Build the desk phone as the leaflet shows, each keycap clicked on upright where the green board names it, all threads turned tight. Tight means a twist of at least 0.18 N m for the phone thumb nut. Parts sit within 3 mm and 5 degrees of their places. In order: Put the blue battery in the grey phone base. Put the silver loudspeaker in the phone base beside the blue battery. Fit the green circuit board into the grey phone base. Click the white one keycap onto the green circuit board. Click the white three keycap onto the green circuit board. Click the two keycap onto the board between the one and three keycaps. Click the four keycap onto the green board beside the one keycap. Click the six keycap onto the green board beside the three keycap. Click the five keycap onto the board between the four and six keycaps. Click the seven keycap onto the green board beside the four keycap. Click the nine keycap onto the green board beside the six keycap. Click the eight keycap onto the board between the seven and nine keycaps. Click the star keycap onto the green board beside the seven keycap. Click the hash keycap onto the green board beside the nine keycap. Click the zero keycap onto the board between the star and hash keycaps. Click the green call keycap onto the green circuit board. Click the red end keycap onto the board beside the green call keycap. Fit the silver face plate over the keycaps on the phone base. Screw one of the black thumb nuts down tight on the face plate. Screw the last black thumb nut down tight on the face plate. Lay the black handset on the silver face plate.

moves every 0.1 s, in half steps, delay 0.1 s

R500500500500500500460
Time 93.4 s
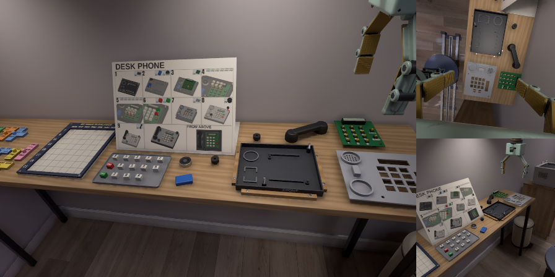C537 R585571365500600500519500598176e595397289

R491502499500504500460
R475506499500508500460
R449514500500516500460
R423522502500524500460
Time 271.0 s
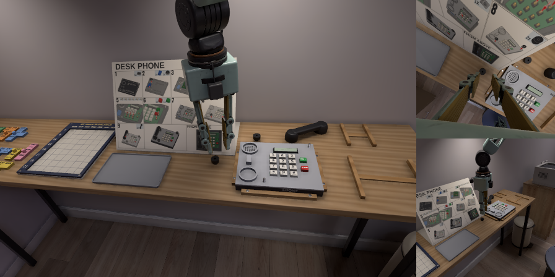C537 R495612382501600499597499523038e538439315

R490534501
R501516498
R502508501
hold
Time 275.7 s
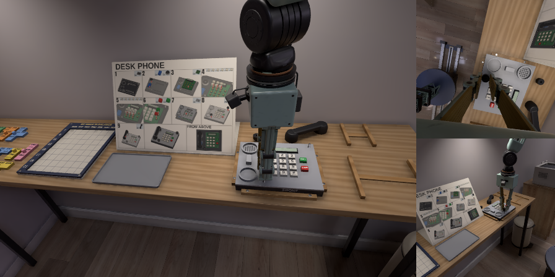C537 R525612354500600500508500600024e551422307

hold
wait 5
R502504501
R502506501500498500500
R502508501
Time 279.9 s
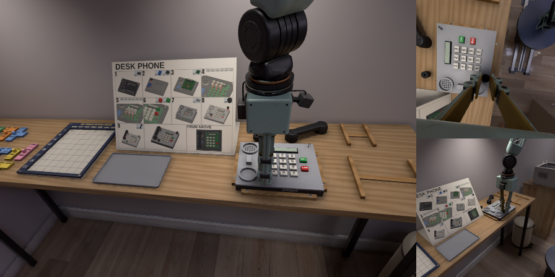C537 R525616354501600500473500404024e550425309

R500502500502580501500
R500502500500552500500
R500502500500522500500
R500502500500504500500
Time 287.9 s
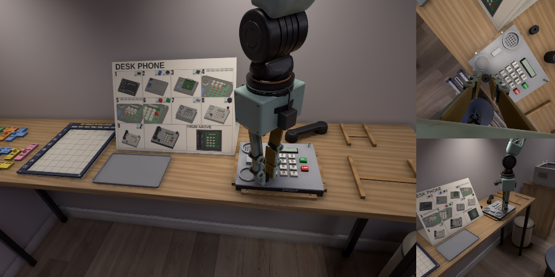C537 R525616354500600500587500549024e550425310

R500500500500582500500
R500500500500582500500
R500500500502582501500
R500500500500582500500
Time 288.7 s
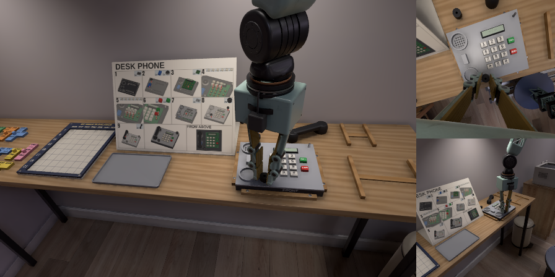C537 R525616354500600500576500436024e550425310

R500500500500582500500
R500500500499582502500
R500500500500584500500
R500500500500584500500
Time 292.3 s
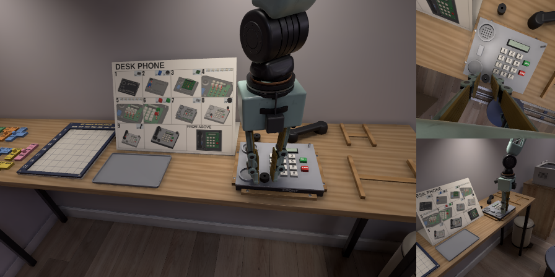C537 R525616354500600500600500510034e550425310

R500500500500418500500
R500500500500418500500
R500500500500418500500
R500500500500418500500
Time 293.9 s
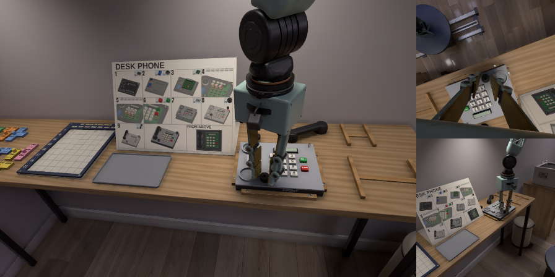C537 R525616354500600500418500557034e550425310

R500500500500418500500
R500500500500418500500
R500500500500424500500
R500500500500452500500
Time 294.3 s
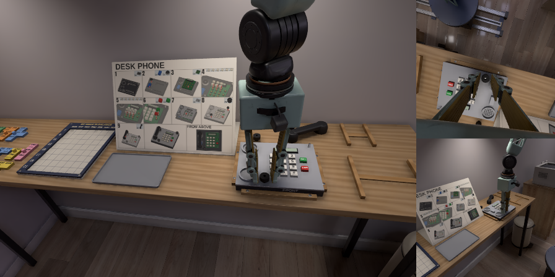C537 R525616354500600500400500500034e550425310

R500500500500482500500
hold
R500500500500500500479
hold
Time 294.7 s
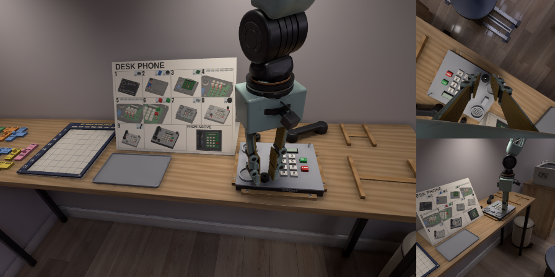C537 R525616354500600500403500478034e550425310

hold
hold
hold
hold
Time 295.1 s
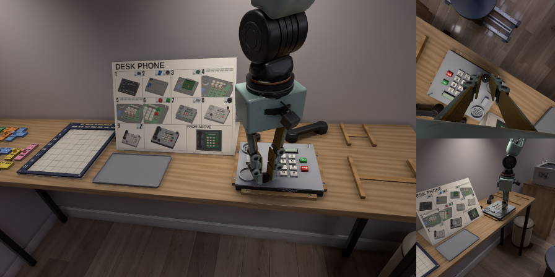C537 R525616354500600500403500478024e550425310

R500500500500506500500
R500500500500534500500
R500500500500566500500
R500500500500580500500
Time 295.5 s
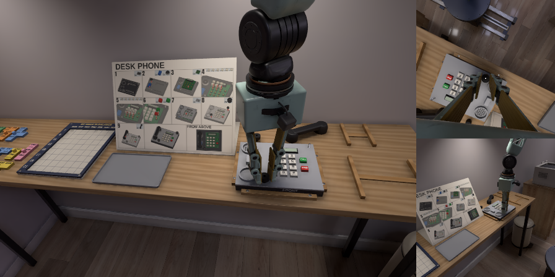C537 R525616354500600500400500494024e550425310

R500500500500582500500
R500500500500582500500
R500500500500582500500
R500500500500582500500
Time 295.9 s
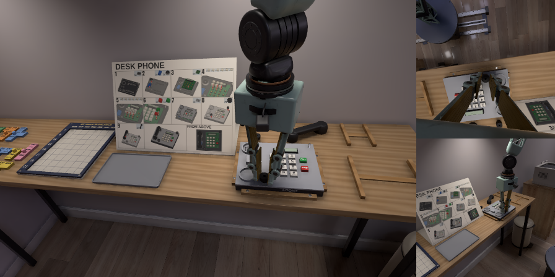C537 R525616354500600500415500553024e550425310

R500500500500582500500
R500500500500582500500
R500500500500582500500
R500500500500582500500
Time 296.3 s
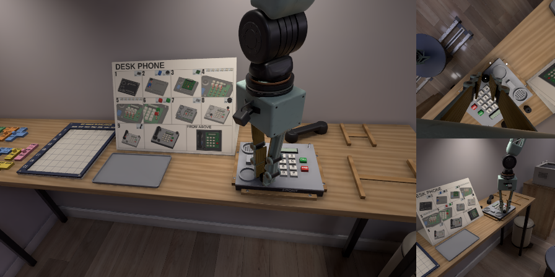C537 R525617354500600500460500592024e550425310

R502500501500584500500
R500500500500584500500
R500500500500582500500
R500500500500582500500
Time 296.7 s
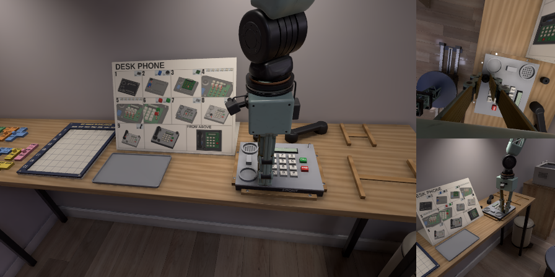C537 R525617354500600500520500598024e550425310

R500500500500582500500
R500500500500582500500
R500500500500582500500
R500500500500582500500
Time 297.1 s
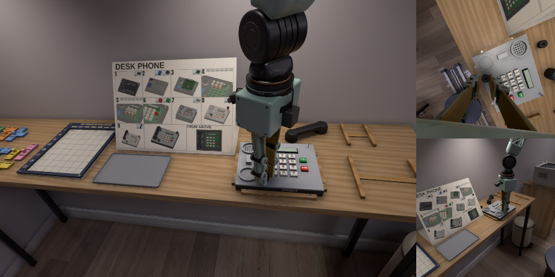C537 R525617354500600500572500569024e550426310

R500500500500582500500
R500500500500582500500
R500500500500584500500
R500500500500584500500
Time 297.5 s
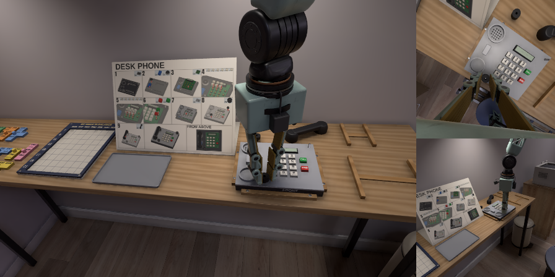C537 R525617354500600500599500515024e550426310

R500500500502582501500
R500500500502582501500
R500500500500582500500
R500500500499582502500
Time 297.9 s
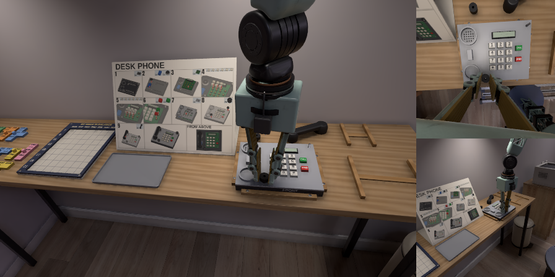C537 R525617354501600501590500456024e549425310

R500500500499584502500
R500500500500582500500
R500500500500582500500
R500500500500582500500
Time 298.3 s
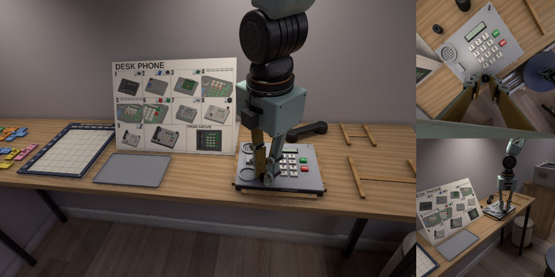C537 R525617354500600500548500412024e550425310

R500500500500582500500
R500500500500582500500
R500500500500582500500
R500500500500582500500
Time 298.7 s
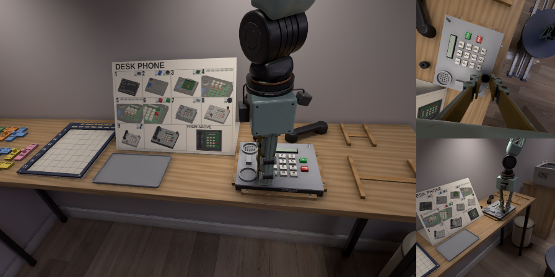C537 R525617354500600500489500401024e550426310

R500500500500582500500
R500500500500582500500
R500500500500572500500
R500500500500542500500
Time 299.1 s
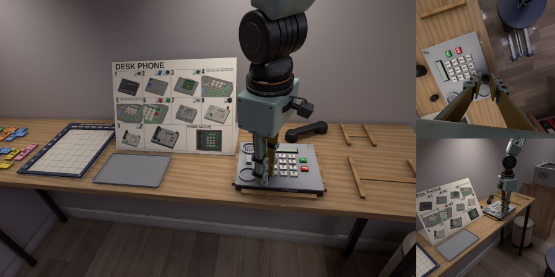C537 R525617354500600500435500424024e550426310

R500500500500514500500
hold
hold
R500500500500500500510
hold
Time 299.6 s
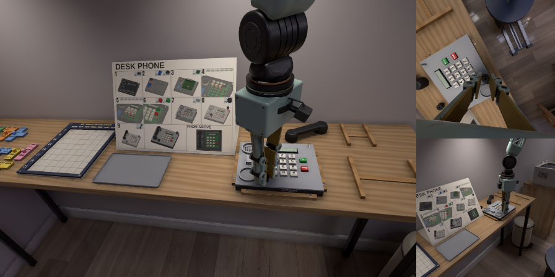C537 R525617354500600500426500432024e550426310

hold
hold
R500498500500490500500
R500498500500460500500
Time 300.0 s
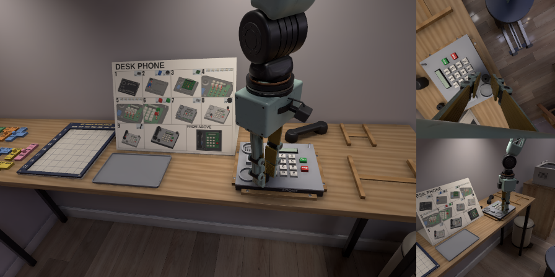C537 R525617354500600500427500432034e550426310

R500500500500430500500
R500502500500418500500
R500500500500416500500
R500500500500418500500
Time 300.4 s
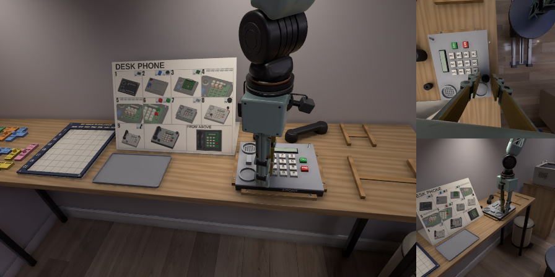C537 R525617354500600500468500405034e550426310

R500500500500418500500
R500500500500418500500
R500500500500418500500
R500500500500418500500
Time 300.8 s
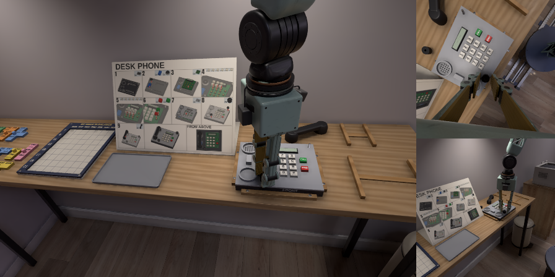C537 R525617354500600500528500404034e550425310

R500500500500418500500
R500500500500418500500
R500500500500418500500
R500500500500418500500
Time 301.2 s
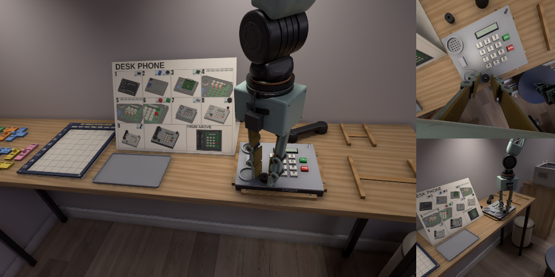C537 R525617354500600500578500437034e550425310

R500500500500418500500
R500500500500418500500
R500500500500418500500
R500500500500418500500
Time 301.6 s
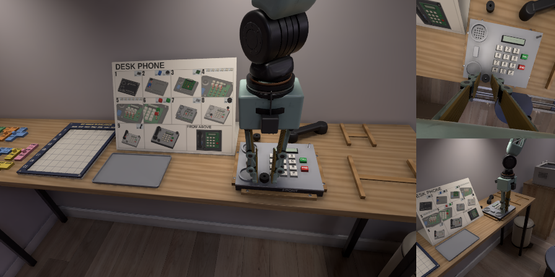C537 R525617354500600500600500493034e550425310

R500500500500418500500
R500500500500418500500
R500500500500416500500
R500500500501418498500
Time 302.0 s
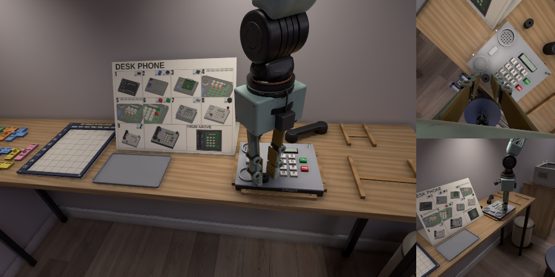C537 R525617354500600500586500551034e550425310

R500500500501418498500
R500500500500418500500
R502500501500418500500
R500500500500418500500
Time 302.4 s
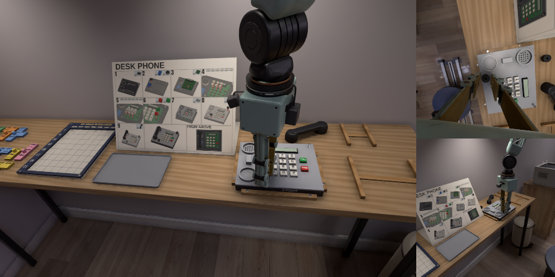C537 R525617354500600500541500591034e550425310

R500498500500418500500
R500500500500418500500
R500500500500418500500
R500500500500418500500
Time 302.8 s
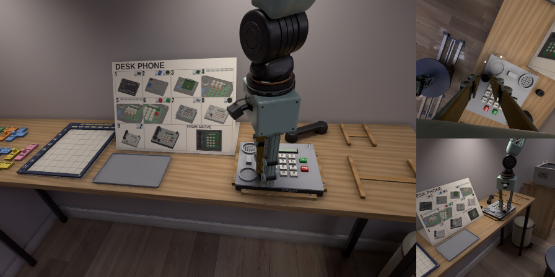C537 R525617354500600500482500598034e550425310

R500500500500418500500
R500500500500418500500
R500500500500418500500
R500500500500416500500
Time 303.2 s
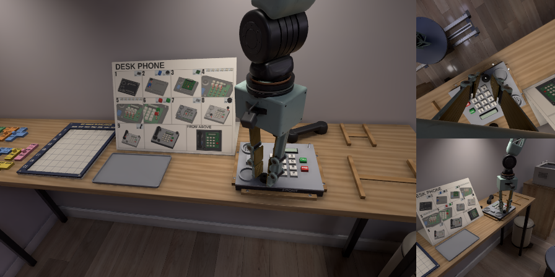C537 R525617354500600500429500570034e550425310

R500500500500418500500
R500500500500418500500
R500500500500418500500
R500500500500418500500
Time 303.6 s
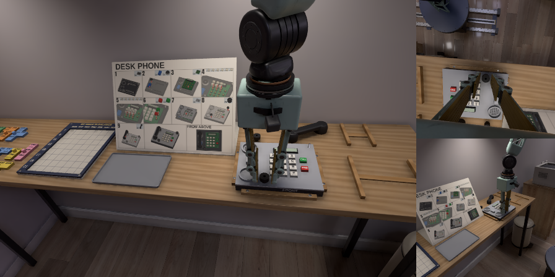C537 R525617354500600500401500516034e550425310

R500500500500434500500
R500500500500466500500
R500500500500490500500
hold
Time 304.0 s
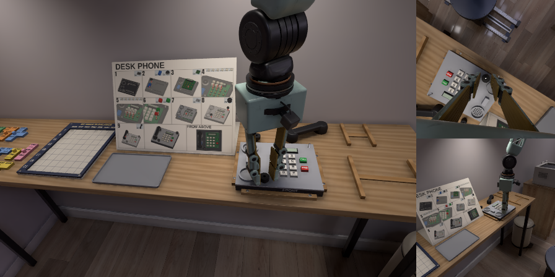C537 R525617354500600500402500478034e550425310

R500500500500502500479
hold
hold
hold
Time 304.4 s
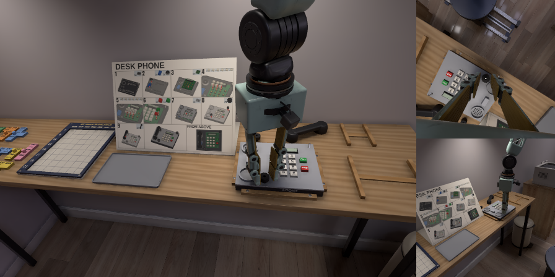C537 R525617354500600500402500478030e550425310

hold
hold
R500500500500514500500
R500500500500546500500
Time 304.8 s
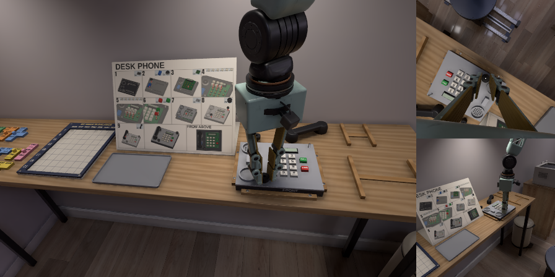C537 R525617354500600500402500479024e550425310

R500500500500572500500
R500500500500582500500
R500500500500582500500
R500500500500582500500
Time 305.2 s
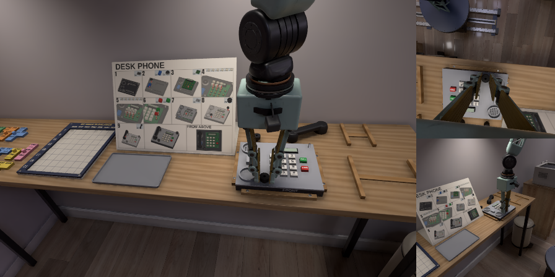C537 R525617354500600500405500530024e550425310

R500500500500584500500
R500500500500584500500
R500500500500582500500
R500500500500582500500
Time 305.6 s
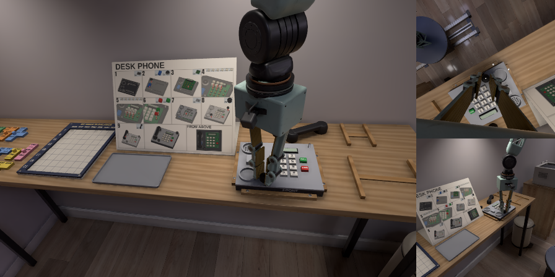C537 R525617354500600500440500580024e550426310

R500500500500582500500
R500500500500582500500
R500500500500582500500
R500500500500582500500
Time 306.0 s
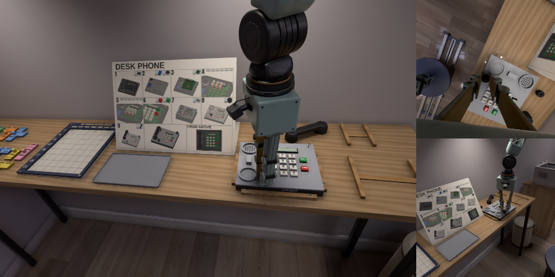C537 R525617354500600500496500600024e550426310

R500500500500582500500
R500500500500582500500
R500500500500584500500
R500500500500582500500
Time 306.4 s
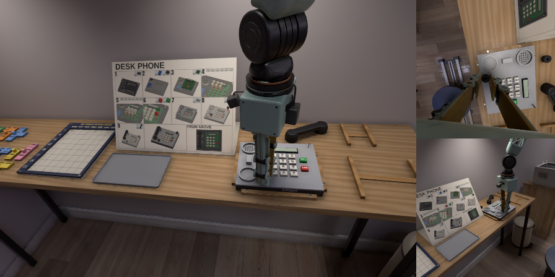C537 R525617354500600500554500584024e550426310

R500500500500582500500
R500500500500582500500
R500500500500582500500
R500500500500582500500
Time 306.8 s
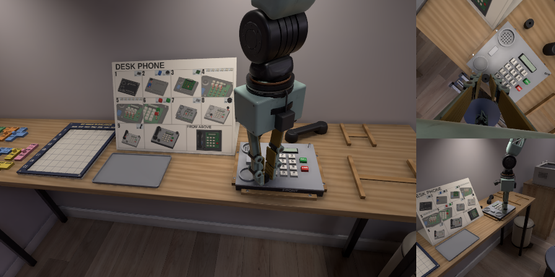C537 R525617354500600500592500539024e550426310

R500500500500584500500
R500500500500582500500
R500500500500582500500
R500500500500582500500
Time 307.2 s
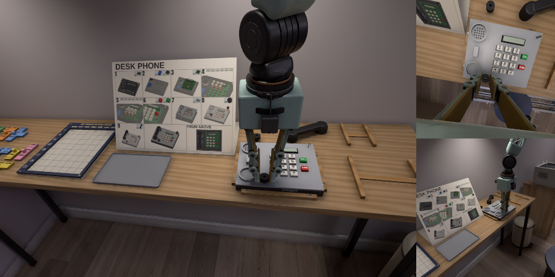C537 R525617354500600500598500479024e550426310

R500500500500582500500
R500500500500582500500
R500500500502582501500
R500500500502582501500
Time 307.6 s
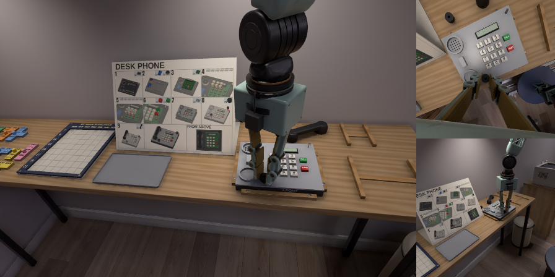C537 R525617354500600500568500427024e550426310

R500500500500582500500
R500500500499584502500
R500500500500582500500
R500500500500582500500
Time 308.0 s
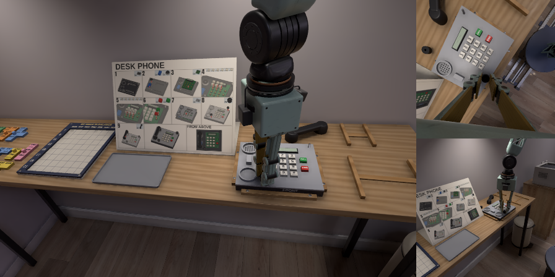C537 R525617354500600500513500401024e550426310

R500500500500582500500
R500500500502582501500
R500500500500584500500
R500500500500582500500
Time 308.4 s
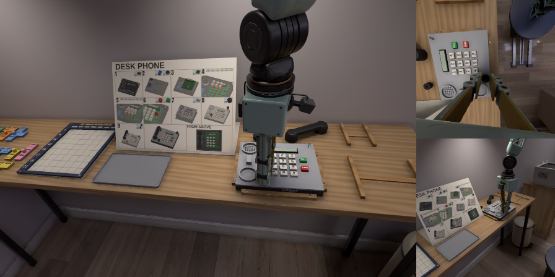C537 R525617354500600500454500411024e550426310

R500500500500560500500
R500500500502528501500
hold
R500500500500500500500
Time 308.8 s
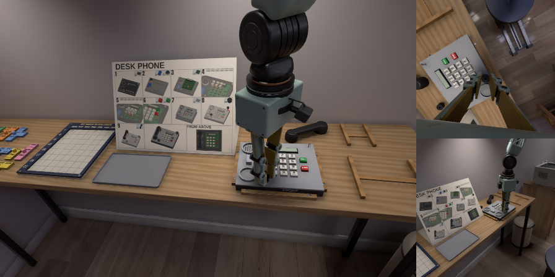C537 R525617354500600500426500432024e550425310

hold
R500500500500500500510
hold
hold
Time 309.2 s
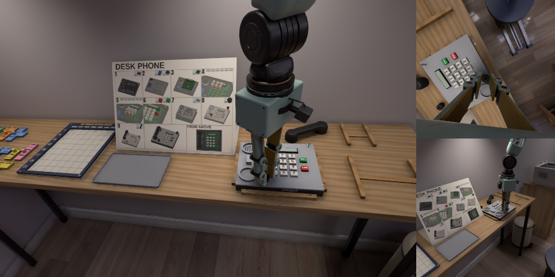C537 R525617354500600500426500432025e550426310

hold
R500500500
R500500500500478500500
R500500500500446500500
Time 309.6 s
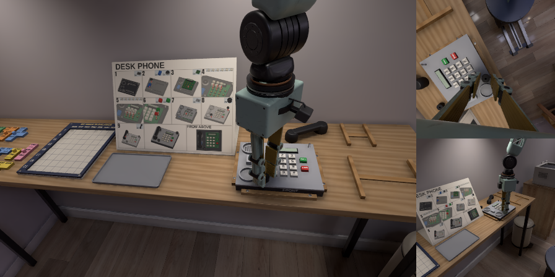C537 R525617354500600500427500431034e550425310

R500500500500424500500
R500500500500418500500
R500500500500418500500
R500500500500418500500
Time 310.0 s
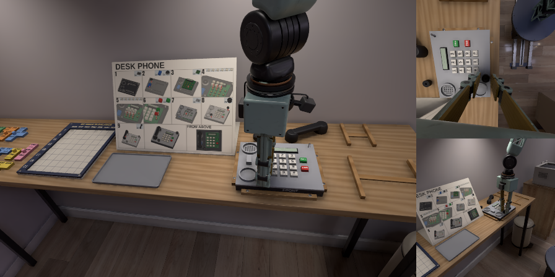C537 R525617354500600500474500404034e550425310

R500500500500418500500
R500500500501418498500
R500500500501418498500
R500500500500418500500
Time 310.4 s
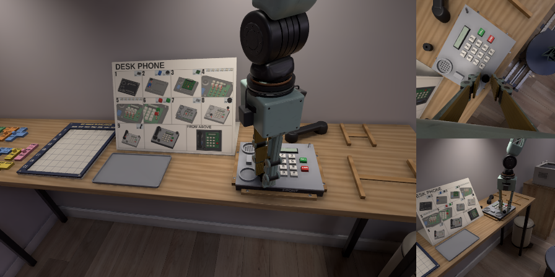C537 R525617354500600501533500406034e550425310

R500500500500418500500
R500500500500418500500
R498500499500418500500
R500500500500418500500
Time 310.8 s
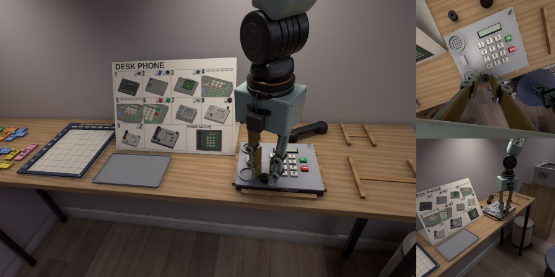C537 R525617354500600500581500442034e550425310

R500500500500418500500
R500500500500418500500
R500500500500416500500
R500500500501416498500
